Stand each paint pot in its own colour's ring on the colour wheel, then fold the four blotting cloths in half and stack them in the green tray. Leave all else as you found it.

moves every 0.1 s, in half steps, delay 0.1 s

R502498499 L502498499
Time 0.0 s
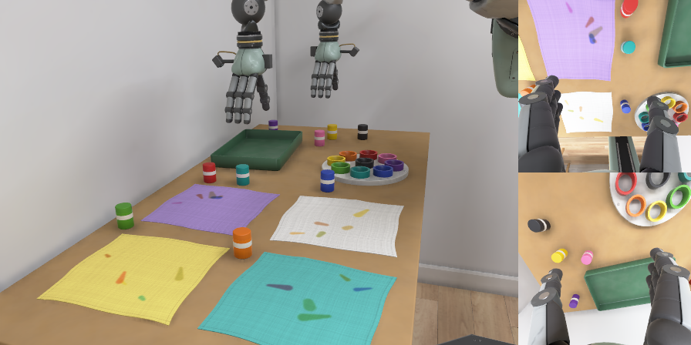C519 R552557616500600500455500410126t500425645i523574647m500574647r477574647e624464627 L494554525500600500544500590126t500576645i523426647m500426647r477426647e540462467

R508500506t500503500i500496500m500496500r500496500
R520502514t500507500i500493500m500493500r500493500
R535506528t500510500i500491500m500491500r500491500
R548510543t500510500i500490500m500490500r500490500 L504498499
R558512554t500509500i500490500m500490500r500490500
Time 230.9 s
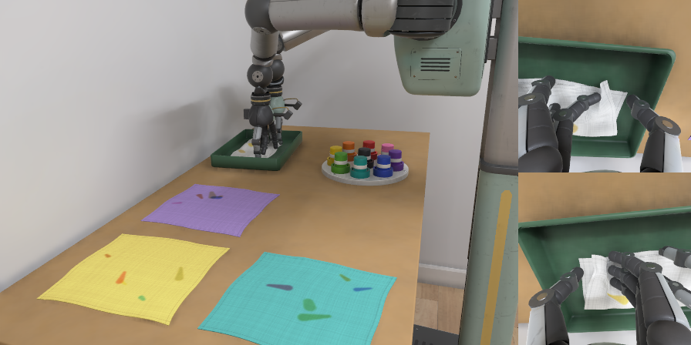C519 R510599634500600500470500405037t500458645i523515647m500513647r477515647e575497649 L498599593500600500471500404038t500543645i523422645m500487647r477423645e504497524

R505468509 L496468482
R505468509 L497468484
R503466509 L497466484
R504468507 L499468484
R504468505e501474497 L497468484e494476489
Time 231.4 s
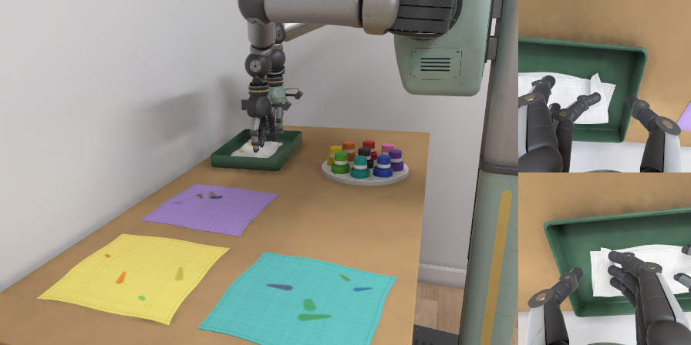C519 R511591637500600500470500405037t500458645i523515647m500513647r477515647e578493651 L497591589500600500471500404038t500543645i523422645m500487647r477423645e501492520

R504468507e496466493 L496468482
R504470507e501474497 L497470484
R504476505e502488499 L498478488
R503484501e497494497 L499484490
R502492499
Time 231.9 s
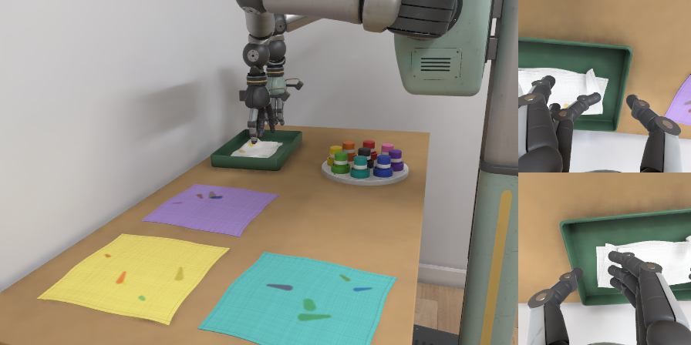C519 R511584639500600500470500405037t500458645i523515647m500513647r477515647e579487651 L496584586500600500471500404038t500543645i523422645m500487647r477423645e500487516

hold
hold
L502502499t500497500i500475484m500502500r500475484
L503508501t500493500
L504514505t500490500
L505520509t500488500
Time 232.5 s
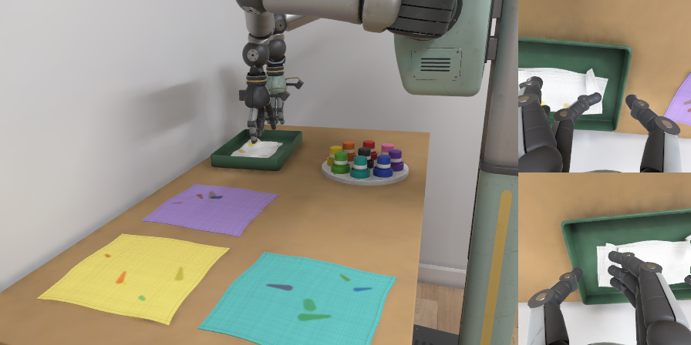C519 R511584639500600500470500405037t500458645i523515647m500513647r477515647e579486651 L496586586500600500471500404033t500539645i523401632m500488647r477402632e500488517

L504526511t500488500
L504528513500500500500t500488500
L506524517t500487500
L506522519t500487500
L508516523t500495499m500502499
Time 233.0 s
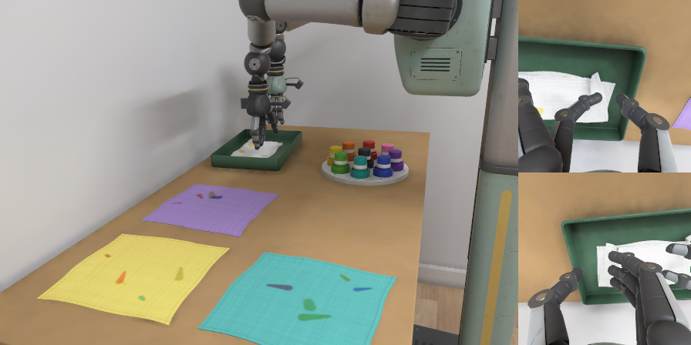C519 R511584639500600500470500405037t500458645i523515647m500513647r477515647e579486651 L497593591500600500471500404016t500522645i523397629m500489647r477398629e503493523

L511512526t500497498i500502502m500507497r500501501
L511508528t500498500i500500501m500500499r500499500
L511506528t500496501m500498501
L511510526t500497501
L510516522t500499500m500501500
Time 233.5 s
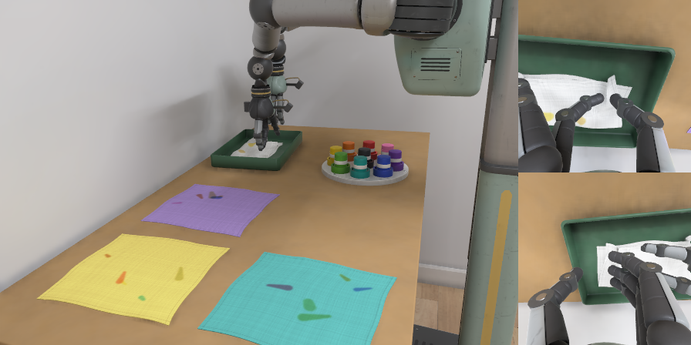C519 R511584639500600500470500405037t500458645i523515647m500513647r477515647e579486651 L500596599500600500471500404008t500516645i523398630m500490646r477398629e510497531

L506522513t500494497i500501501m500509496r500501501
L504522505t500498500i500498498m500499500r500498498
L502518499i500498498r500498498
L501512497
hold
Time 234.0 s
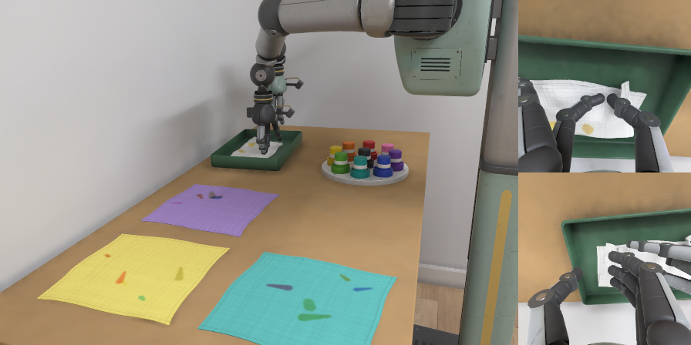C519 R511584639500600500470500405037t500458645i523515647m500513647r477515647e579486651 L501602602500600500471500404005t500513645i523399631m500490646r477399631e512501534

hold
hold
hold
L501500496
L501502496
hold
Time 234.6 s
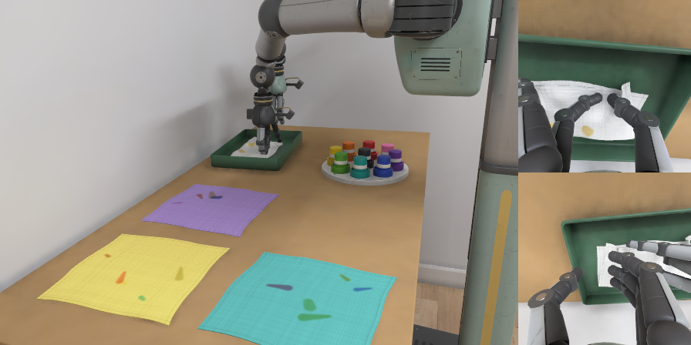C519 R511584639500600500470500405037t500458645i523515647m500513647r477515647e579486651 L501602602500600500471500404006t500513645i523399631m500489646r477399631e512501534

L503500497
L503500497
hold
hold
L501500496t500501500m500498500
L500500494t500505500m500495500
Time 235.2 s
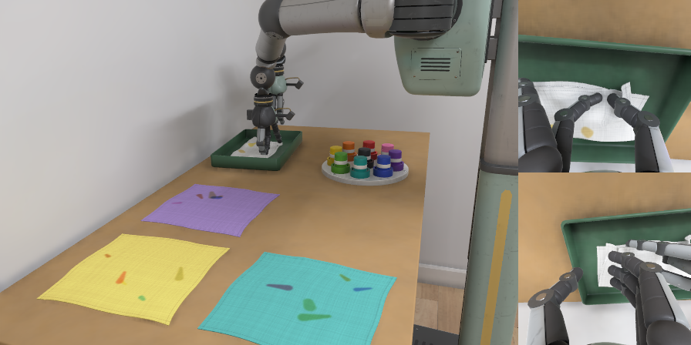C519 R511584639500600500470500405037t500458645i523515647m500513647r477515647e579486651 L501603602500600500471500404007t500513645i523399631m500489646r477399631e512502534

L499500492t500508500m500491500
L499500490t500511500m500489500
L499500490t500512500m500488500
L499500490t500516499m500488500
L501502489t500519499m500487500
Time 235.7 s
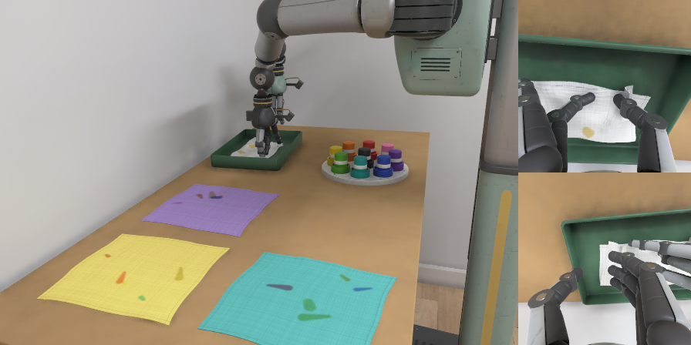C519 R511584639500600500470500405037t500458645i523515647m500513647r477515647e579486651 L500603600500600500471500404033t500526645i523399631m500475646r477399631e511502533

L501500489t500521499m500484500
L501500489t500522499m500481500
L499500490t500520499m500482500
L499500492m500486500
L499500492m500490500
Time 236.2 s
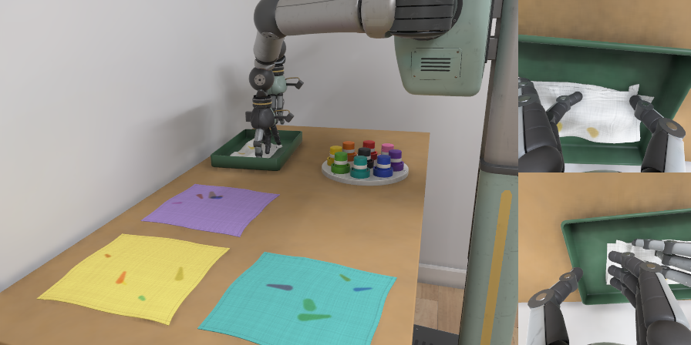C519 R511584639500600500470500405037t500458645i523515647m500513647r477515647e579486651 L500604599500600500471500404079t500552644i523399631m500455646r477399631e510501531

L499500492t500495501i500499499m500506500r500499499
L499500492t500485501i500501501m500519499r500502501
L499500490t500479500i500505504m500528497r500505504
L499500490t500497501i500497497m500499501r500497497
L501498489t500501501m500491502
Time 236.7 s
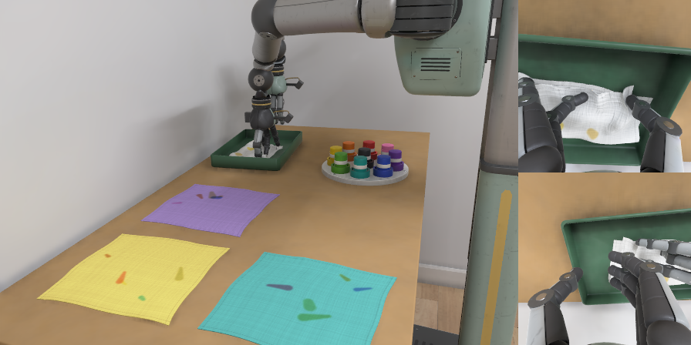C519 R511584639500600500470500405037t500458645i523515647m500513647r477515647e579486651 L499604597500600500471500404051t500539644i523402633m500470645r477405635e508501529

L501498489t500498500i500496496m500503501
L499502492t500492499i500503503m500514498r500497498
L499502492i500506505m500515498r500502502
L499500490t500496500i500506505m500507499r500504503
L499498490t500497500i500506505m500503500
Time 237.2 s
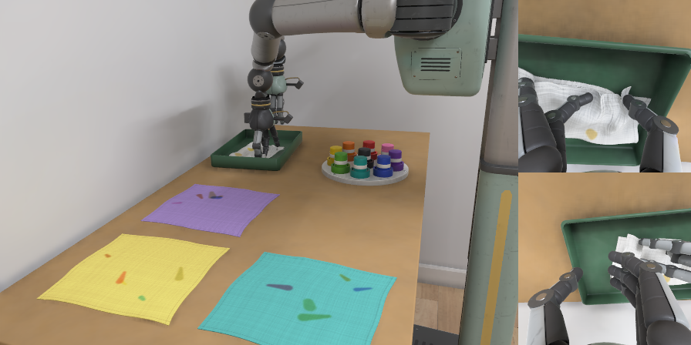C519 R511584639500600500470500405037t500458645i523515647m500513647r477515647e579486651 L499604595500600500471500404041t500535644i523403634m500476645r477403634e507501528

L499500492i500505504m500501501
Li500502501m500500501
Li500497498
L501500496i500497497r500499499
Lr500498498
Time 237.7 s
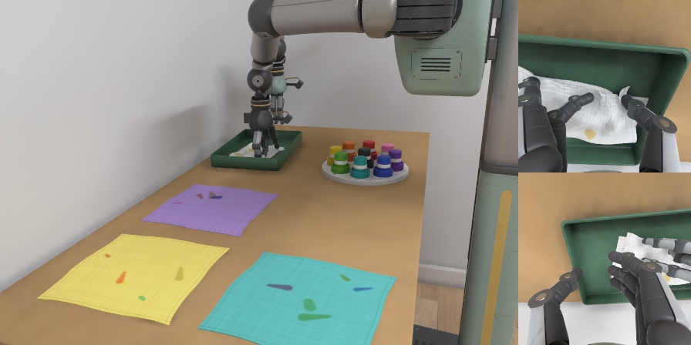C519 R511584639500600500470500405037t500458645i523515647m500513647r477515647e579486651 L499604595500600500471500404040t500534644i523405635m500476645r477406636e506501527

Li500498498r500497498
Li500497498r500497498
Li500497498m500499501r500498498
L501494496r500497497
L501486496i500499499
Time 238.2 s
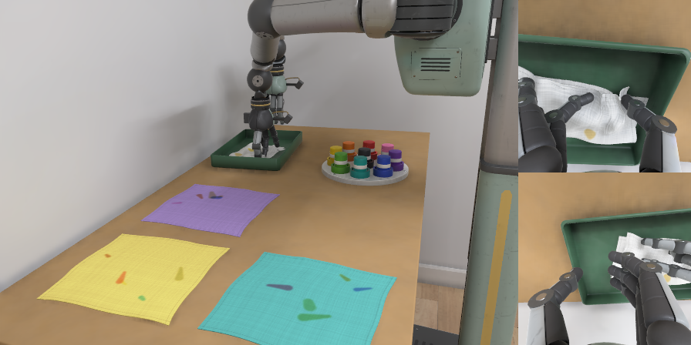C519 R511584639500600500470500405037t500458645i523515647m500513647r477515647e579486651 L499603595500600500471500404041t500534644i523402633m500476646r477404635e506501527

L501476497
L501468497t500498500i500496497m500494500r500494495
L501464496t500502500m500491500
L497464492t500506500m500488500r500494494
L494464489t500509500m500488500r500497497
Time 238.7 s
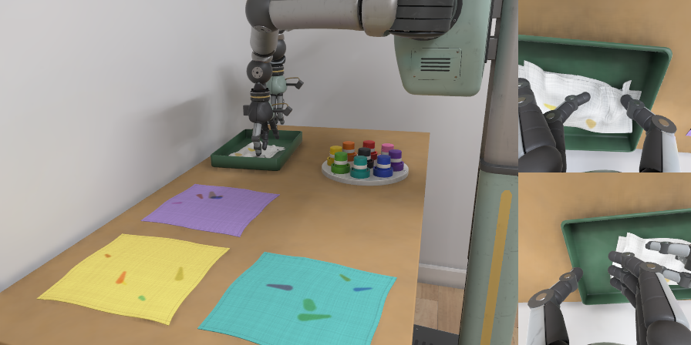C519 R511584639500600500470500405037t500458645i523515647m500513647r477515647e579486651 L498596594500600500471500404050t500535644i523398629m500467646r477399631e505496525

L494466487r500498498
L491468486r500498498
L491470486
L494476487r500496497
L495482491
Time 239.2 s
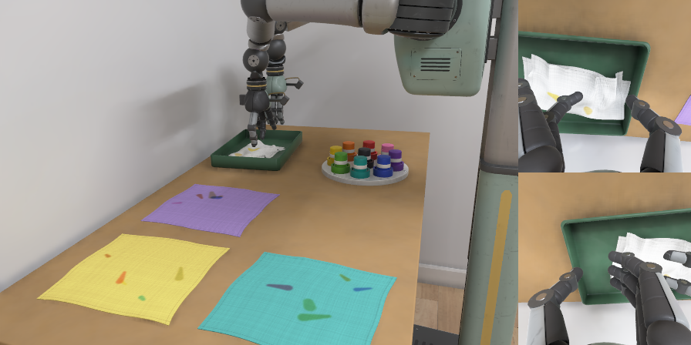C519 R511584639500600500470500405037t500458645i523515647m500513647r477515647e579486651 L496588591500600500471500404065t500542644i523397629m500459646r477400631e503491522

L498490494r500498498
hold
hold
Lt500492501m500506500r500504503
Li500507506m500503502r500507506
Lm500508499r500507506
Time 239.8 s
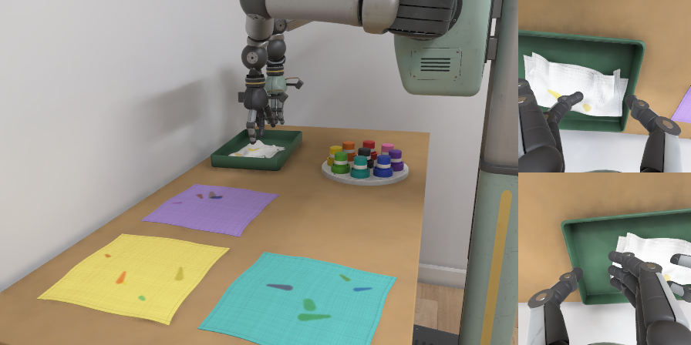C519 R511584639500600500470500405037t500458645i523515647m500513647r477515647e579486651 L495587591500600500471500404058t500537645i523399631m500462647r477401632e502491521

Lt500497500i500507506m500508499r500507505
Li500507505m500508499r500507505
Li500507505m500508499r500507505
Li500507505m500508499r500508505
Li500508505m500508498r500508505
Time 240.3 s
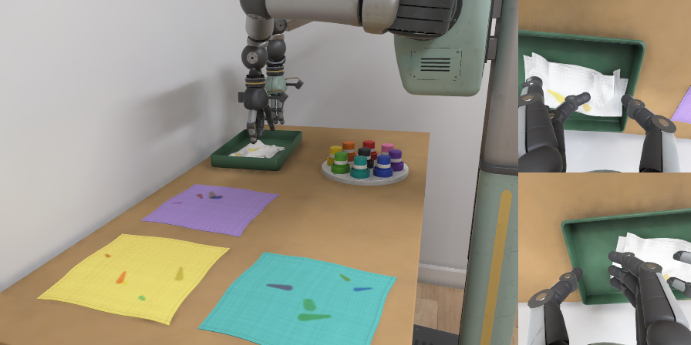C519 R511584639500600500470500405037t500458645i523515647m500513647r477515647e579486651 L495587591500600500471500404043t500535645i523410639m500474646r477412640e502491521

Li500508505m500508498r500508504
Li500508504m500508498r500508504
Li500508504m500507498r500508504
Li500508504m500507498r500508504
Li500508504m500507497r500508503
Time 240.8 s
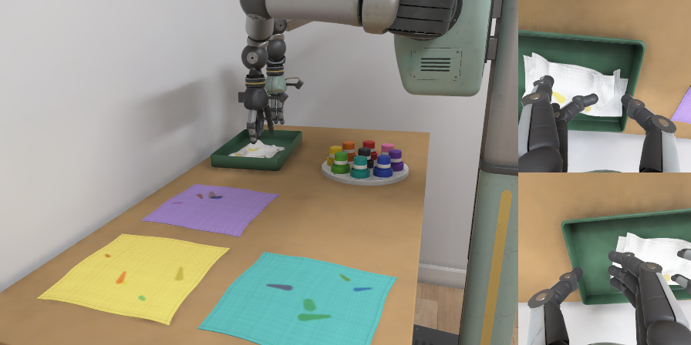C519 R511584639500600500470500405037t500458645i523515647m500513647r477515647e579486651 L495587591500600500471500404032t500535645i523422646m500485643r477424646e502491521

Li500508503m500507497r500508503
R501498496 Li500508503m500507497r500508503
R500498494 L503498497i500508503m500507497r500508503
R499498492 L503500497i500509503m500507497r500509503
R501498489 L503500497i500509503m500507496r500509502
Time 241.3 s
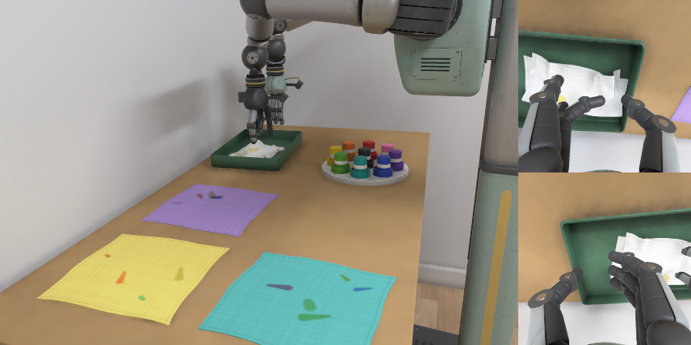C519 R511584638500600500470500405037t500458645i523515647m500513647r477515647e579486650 L496587591500600500471500404021t500534645i523434651m500495638r477436651e502491521

R501500489 L503500497i500509502m500507496r500509502
R500500487 L505500496i500509502m500506496r500509502
R500500487 L505500496i500509502m500506496r500509501
R499498485 L505500496i500509501m500506496r500509501
R499500485 L505500496i500509501m500506496r500509501
